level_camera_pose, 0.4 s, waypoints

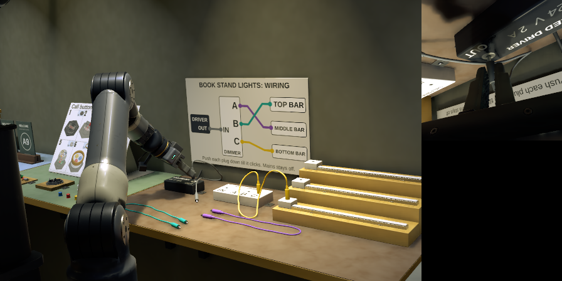R -97 431 1622, 63 72 31, -44 0 90, 10. Base. Camera 497, -1 20 98, 100 7 0
R476608656563572531456500590010 B500500500

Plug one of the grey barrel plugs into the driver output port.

R476610656563572531456500590000
